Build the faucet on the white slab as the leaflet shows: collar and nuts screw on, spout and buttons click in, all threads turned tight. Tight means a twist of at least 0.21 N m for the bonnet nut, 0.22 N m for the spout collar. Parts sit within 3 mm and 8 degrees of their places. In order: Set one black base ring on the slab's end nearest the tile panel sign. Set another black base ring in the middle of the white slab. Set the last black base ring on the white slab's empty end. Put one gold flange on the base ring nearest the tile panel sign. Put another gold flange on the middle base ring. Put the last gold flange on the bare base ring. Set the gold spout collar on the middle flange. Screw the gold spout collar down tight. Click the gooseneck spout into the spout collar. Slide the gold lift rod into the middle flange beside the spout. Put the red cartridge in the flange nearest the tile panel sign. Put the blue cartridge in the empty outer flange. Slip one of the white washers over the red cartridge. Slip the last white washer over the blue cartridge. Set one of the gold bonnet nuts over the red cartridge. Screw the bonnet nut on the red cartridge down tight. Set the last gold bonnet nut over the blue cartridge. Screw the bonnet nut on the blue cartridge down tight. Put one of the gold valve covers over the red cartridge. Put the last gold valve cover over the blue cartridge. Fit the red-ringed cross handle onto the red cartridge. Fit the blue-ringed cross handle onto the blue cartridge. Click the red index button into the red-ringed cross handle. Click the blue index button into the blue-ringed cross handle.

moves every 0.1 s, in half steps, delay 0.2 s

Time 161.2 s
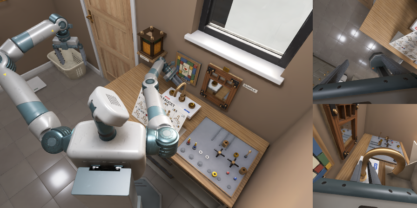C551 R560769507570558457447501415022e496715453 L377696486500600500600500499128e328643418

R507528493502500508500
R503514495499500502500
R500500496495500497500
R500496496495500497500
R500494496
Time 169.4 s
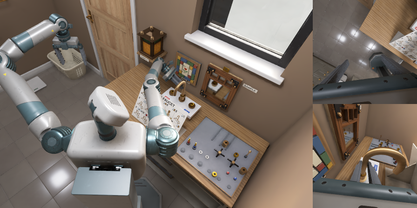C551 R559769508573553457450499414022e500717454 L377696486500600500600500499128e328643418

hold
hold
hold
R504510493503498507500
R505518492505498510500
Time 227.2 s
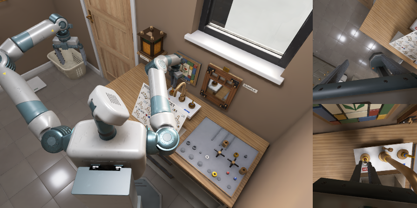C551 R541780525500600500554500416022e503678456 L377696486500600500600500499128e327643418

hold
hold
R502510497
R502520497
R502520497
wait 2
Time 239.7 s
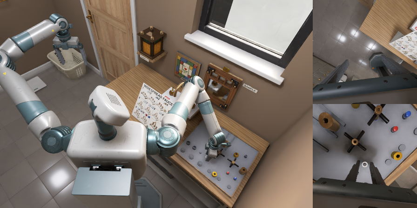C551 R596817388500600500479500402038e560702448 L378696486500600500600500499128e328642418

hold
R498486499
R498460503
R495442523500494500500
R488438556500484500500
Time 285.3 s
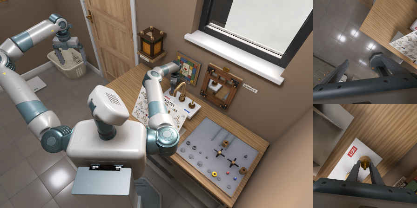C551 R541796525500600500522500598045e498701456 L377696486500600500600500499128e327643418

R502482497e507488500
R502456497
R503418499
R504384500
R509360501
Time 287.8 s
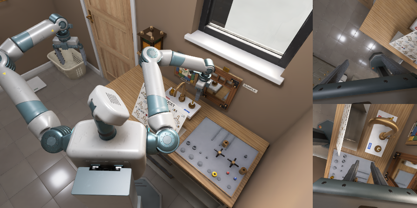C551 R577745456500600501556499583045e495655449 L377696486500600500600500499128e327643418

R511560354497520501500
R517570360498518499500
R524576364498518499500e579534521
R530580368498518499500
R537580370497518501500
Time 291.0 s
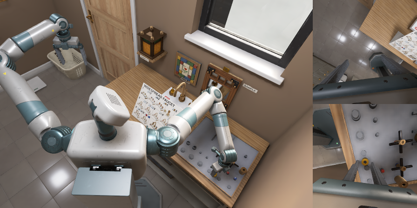C551 R602809358500600500588500547045e584708432 L378696486500600500600500499128e328643418

R498514499
R497530501
R497540501
R497540501
R500528500
hold
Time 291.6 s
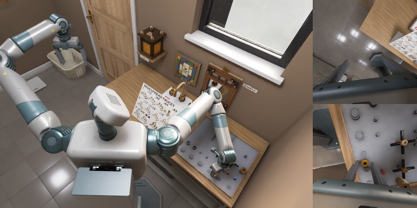C551 R602813358500600500588500547045e583710432 L378696486500600500600500499128e328643418

R499504497
hold
hold
hold
R499500497500500500460
R499500497500500500460
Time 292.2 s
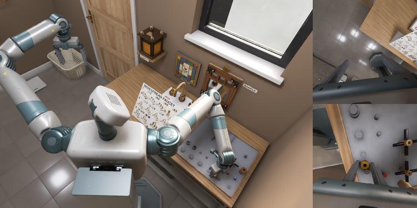C551 R602817358500600500588500547045e583712431 L378696486500600500600500499128e328643418

R498498499500500500466
hold
R498494499
R499474502
R497452508500496500500
R492442535500476500500
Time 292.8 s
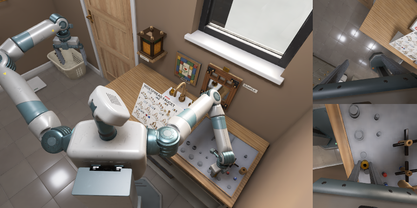C551 R602816358500600500588500547030e583712431 L378696486500600500600500499128e328643418

R487444567500452500500
R479452602500428500500
R475458623501414498500e365466583
R473462634502408501500e354468579
R472462636502406501500e351466569
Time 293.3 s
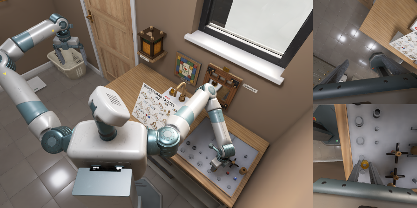C551 R601807367500600499577501563030e574707439 L378696486500600500600500499128e328643418

R474462637502404501500e351470558
R473462638503404499500e352466549
R473462638502404501500e355468539
R472462640502404501500e364468529
R473460638500406500500e372468519
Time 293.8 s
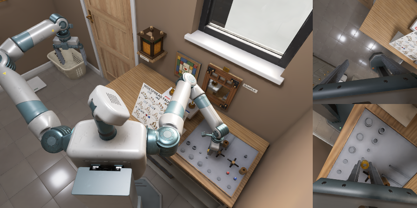C551 R596800393500600499524501597030e546701453 L378696486500600500600500499128e328642418

R473462638500406500500e378468514
R473462638503406499500e391468508
R474460640502404501500
R473462638502404501500
R474462640502404501500
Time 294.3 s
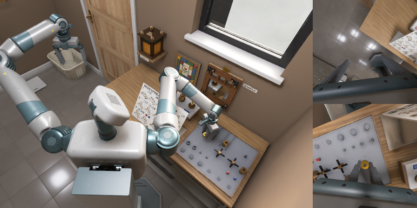C551 R590792424500600499454501589030e517693458 L377696486500600500600500499128e328642418

R473462638502404501500
R474460640502404501500
R473462638502404501500e458478495
R473460638502406501500
R473460638503406499500
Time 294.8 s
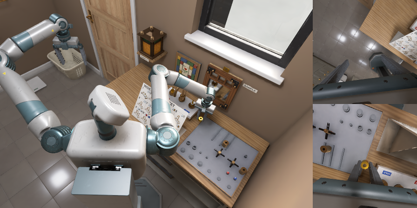C551 R586785449500600499412500548030e506690457 L377696486500600500600500499128e327642418

R474460637503406499500
R476460633503408499500
R477464624502414501500
R482484597502432501500
R488510568502452501500
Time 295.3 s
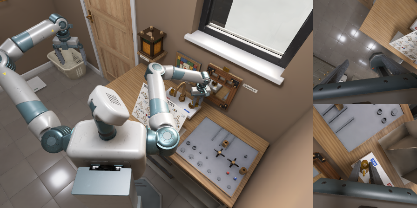C551 R581778477500600500401500485030e502687456 L377696486500600500600500499128e327643418

R495530535
R498536515
R501526503
hold
hold
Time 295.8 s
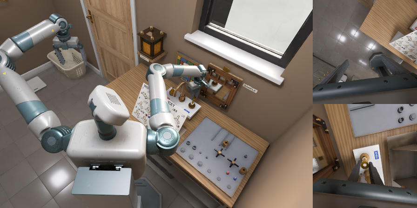C551 R578779491500600500411500454030e503689457 L377696486500600500600500499128e327643418

hold
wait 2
R502500497500498500500
hold
hold
R502498497500500500500
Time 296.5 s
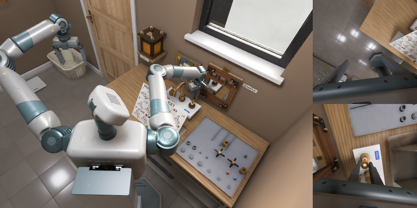C551 R578781491500600500411500453030e504690457 L377696486500600500600500499128e327643418

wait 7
R502510497
R503522495
R503534495
R502538497
R501538498
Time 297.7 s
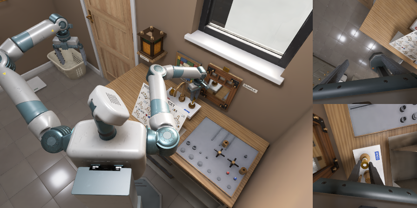C551 R578782490500600500412500453030e504691457 L377696486500600500600500499128e327643418

R501534498
R502526497
R500518496
R501512498
R501510498
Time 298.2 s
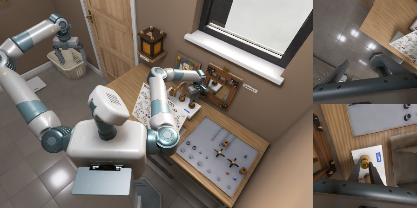C551 R579790490500600500412500453030e505695457 L377696486500600500600500499128e327643418

hold
hold
hold
hold
R499506497
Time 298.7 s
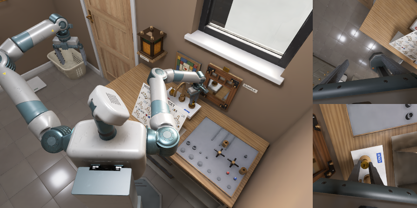C551 R579792490500600500412500453030e505697457 L377696486500600500600500499128e327643418

R499512497500502500500
R499514497500516500500
R501512498500532500500
R502512497500546500500
R502512497500548500500
R502508497500536500500
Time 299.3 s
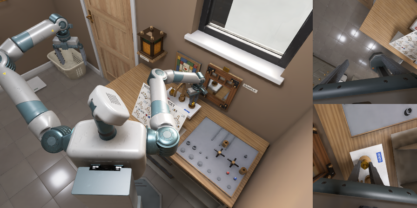C551 R578794490500600500408500462030e505698457 L377696486500600500600500499128e327643418

R502506497500522500500
hold
hold
hold
hold
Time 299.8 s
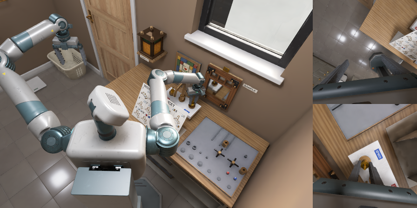C551 R578795490500600500402500481030e506699457 L377696486500600500600500499128e327643418

R502506497500542500500
R502506497500586500500e503502499
R502506497500622500500
R502506497500638500500
R504504498500642500500
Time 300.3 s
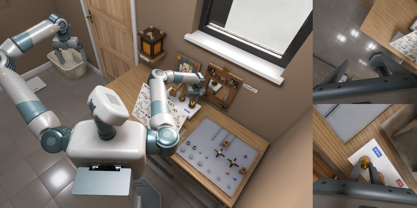C551 R578795490500600500400500506030e506699457 L377696486500600500600500499128e327643418

R504504498500644500500
R505504496500644500500
R505504496500644500500
R505504496500644500500
R505504496500644500500
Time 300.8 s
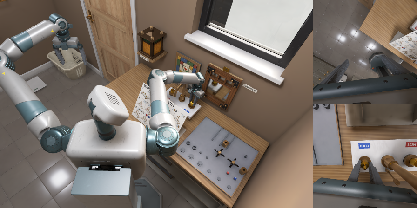C551 R578795491500600500455500590030e505699457 L377696486500600500600500499128e327642418

R505504496500644500500
R506504494500644500500
R506504494500644500500
R504504493498644499500
R504504493498644499500
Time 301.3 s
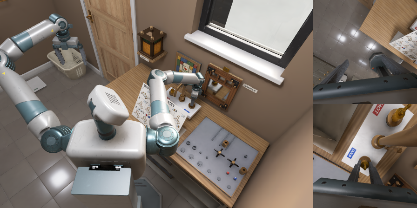C551 R578795491500600500540500592030e505700457 L377696486500600500600500499128e327642418

R504504493498644499500e504500500
R505504492499644502500e509502501
R505504492499644502500e509506501
R504504490499644502500e503508499
R504504490497644501500e503508499
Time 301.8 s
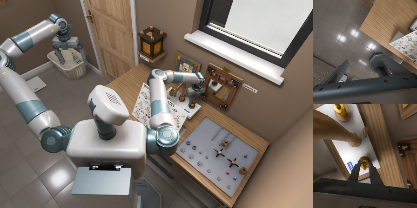C551 R578795491500600501598500519030e505699457 L377696486500600500600500499128e327642418

R503504492499644502500e503506499
R503504492499638502500e509506501
R501504491499602502500
R501504491499560502500
hold
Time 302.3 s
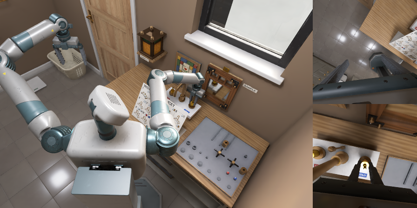C551 R578795491501600501572500431030e505699457 L377696486500600500600500499128e327643418

hold
hold
hold
R500504493499490502510
R500504493499474502509
R501502494499438502500
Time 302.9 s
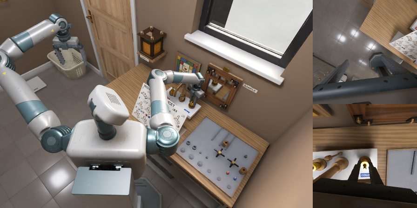C551 R578795491501600500559500419030e505699457 L377696486500600500600500499128e327642418

R501498498500400500500
R501498498500372500500
R501498498500358500500
R501498498500352500500
R501498498500352500500
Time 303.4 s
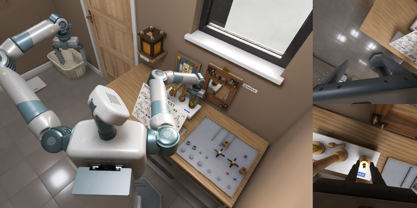C551 R578796490500600500588500452039e505700457 L377696486500600500600500499128e327642418

R501498498500350500500e504498500
R501498498500352500500
R502498497500350500500
R502500497500352500500
R502500497500352500500
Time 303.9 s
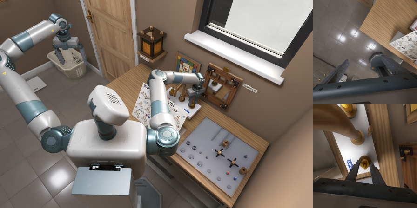C551 R578795490500600500587500548039e505700457 L377696486500600500600500499128e327642418

R501498498500352500500
R501498498500350500500
R499498497500350500500
R499500497500350500500e506500501
R499500497500352500500
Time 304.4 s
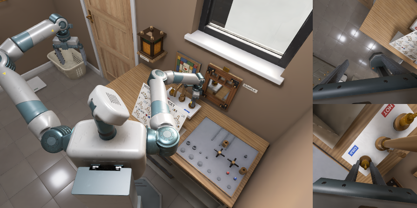C551 R578795490500600500506500600039e505700457 L377696486500600500600500499128e327642418

R501498498500352500500
R501498498500352500500
R501498498499350502500
R501498498499350502500
R502498497499350502500
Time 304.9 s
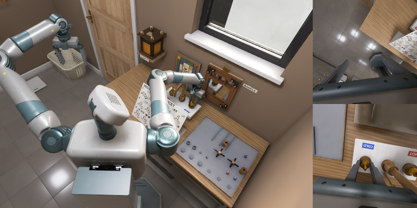C551 R578796490501600500413501549039e505699457 L377696486500600500600500499128e327642418

R502498497502358501500
R502498497502396501500
hold
R501498498500476500500
hold
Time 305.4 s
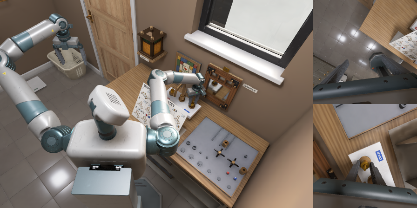C551 R578796490500600500406500466039e506699457 L377696486500600500600500499128e327642418

hold
hold
R499500497500510500461
R499500497500526500500
R501500498500564500500e503496499
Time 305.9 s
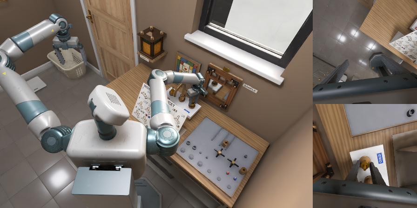C551 R578795490500600500410500456039e506699457 L377696486500600500600500499128e327642418

R501500498500600500500
R501500498500628500500
R501500498500642500500
R503500499500648500500
R504498498500648500500
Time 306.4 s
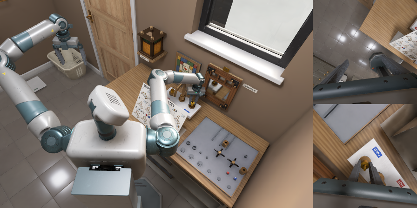C551 R578795490500600500400500508030e506699457 L377696486500600500600500499128e327642418

R504498498500648500500
R506498499501648498500
R507498497501650498500
R507498497500650500500
R507498497500650500500
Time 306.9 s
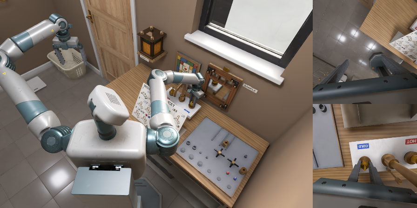C551 R578796490500600500453500589030e505699457 L377696486500600500600500499128e327642418

R508498495498650499500
R506498494498650499500
R506498494498650499500e503500499
R507498493498650499500
R505498492498650499500
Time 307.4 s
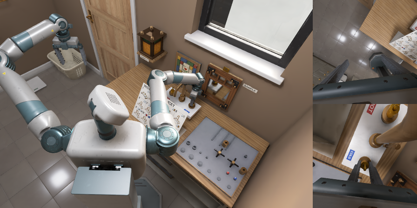C551 R578796491499600500551500586030e505700457 L377696486500600500600500499128e327642418

R505498492498650499500
R505498492498650499500
R504498490497650501500
R504498490497648501500
R502498489499648502500
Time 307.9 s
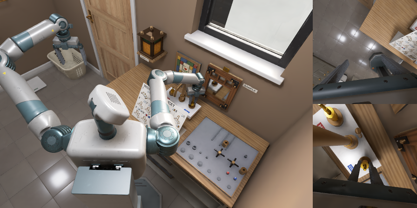C551 R578796491500600501600500502030e505700457 L377696486500600500600500499128e327642418

R502498489499642502500
R502498489499604502500
R501498491499562502500
hold
R501498491499508502500
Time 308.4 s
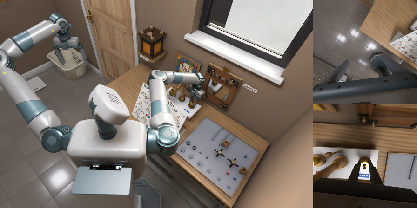C551 R579796491500600501564500423030e505700457 L377696486500600500600500499128e327642418

hold
hold
R499498490499490502510
R499498490499474502509
R500496496500436500500e506498501
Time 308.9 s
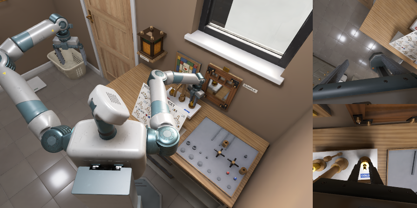C551 R579796491500600500559500419035e505700457 L377696486500600500600500499128e327642418

R500498500500398500500
R500500500500370500500
R500500500500358500500
R501498498500354500500
R502498497500352500500
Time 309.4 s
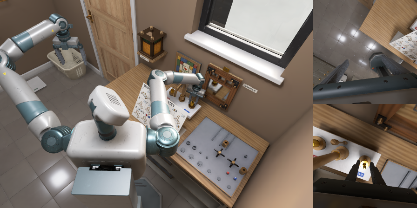C551 R578796490500600500592500461039e505700457 L377696486500600500600500499128e327643418

R502498497500352500500
R501498498500350500500e503500499
R501498498500350500500
R501498498500350500500
R502500497500352500500
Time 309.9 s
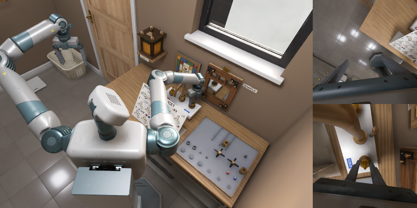C551 R578796490500600500582500557039e505700457 L377696486500600500600500499128e327643418

R500500496500352500500
R499498497500352500500e506500501
R499498497500352500500
R501498498500350500500
R501498498502350501500
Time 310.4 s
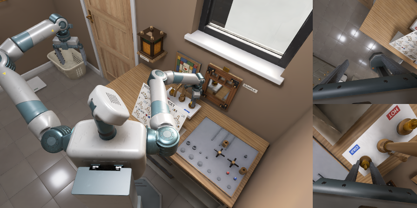C551 R578796490500600499495501600039e505700457 L377696486500600500600500499128e327642418

R501498498502350501500
R501498498500352500500
R502498497500352500500
R501500498500352500500e504502500
R501500498500352500500
